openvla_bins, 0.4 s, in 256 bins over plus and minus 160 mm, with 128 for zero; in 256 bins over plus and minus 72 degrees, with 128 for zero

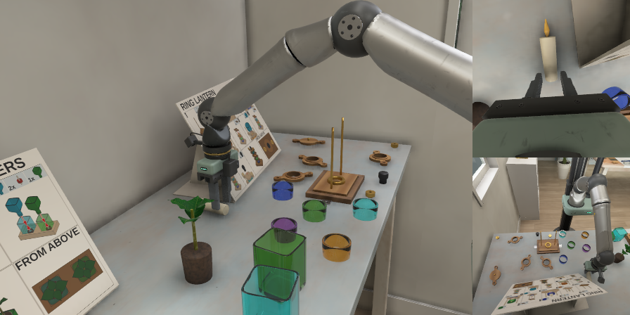R -37 108 1022, 6 94 34, 55 -32 77, 37. Base. Camera 489, -6 -94 -34

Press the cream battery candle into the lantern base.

129 143 133 128 128 128 86 128 128 128
